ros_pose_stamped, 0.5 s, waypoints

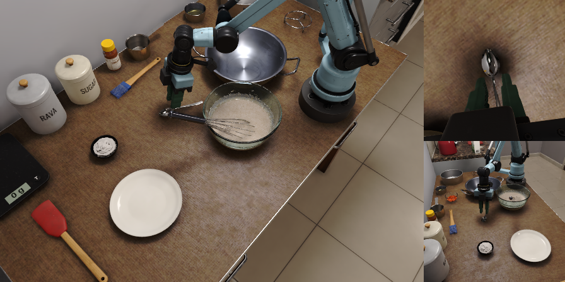R 455 4 47, 21 8 -97, 35 -94 0, 22. Camera 378 646 805, -3 -55 -84, -100 5 0
pose: {position: {x: 0.4550, y: 0.0041, z: 0.0473}, orientation: {x: -0.977, y: -0.179, z: -0.112, w: 0.021}}
gripper: {position: 0.0223}

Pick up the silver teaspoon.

pose: {position: {x: 0.4362, y: -0.0007, z: 0.0390}, orientation: {x: -0.981, y: -0.179, z: -0.070, w: 0.014}}
